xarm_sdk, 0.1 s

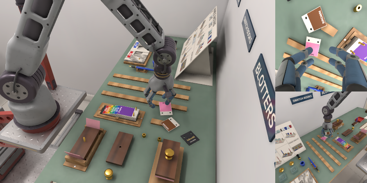R 747 197 913, -4 12 -99, -85 -53 -3, 43, tips 18 -30 146, 18 29 146, -18 29 146, -18 -29 147. Base. Camera 845 -433 1498, -22 73 -65, 96 29 0
arm.set_servo_cartesian([747.4, 197.1, 913.1, -178.1, 7.2, -57.7])
arm.set_gripper_position(290)
arm.move_thumb(18.4, -29.6, 146.4)
arm.move_index(18.4, 29.4, 146.3)
arm.move_middle(-18.4, 29.5, 146.4)
arm.move_ring(-18.4, -29.3, 146.6)
base.move(0.0, 0.0, 0.0)

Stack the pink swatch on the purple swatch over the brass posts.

arm.set_servo_cartesian([771.9, 211.1, 898.2, -177.3, 8.5, -69.5])
arm.move_thumb(18.4, -29.5, 146.5)
arm.move_index(18.4, 28.9, 146.3)
arm.move_middle(-18.4, 29.6, 146.4)
arm.move_ring(-18.4, -29.6, 146.7)
base.move(0.1, 0.0, 0.0)
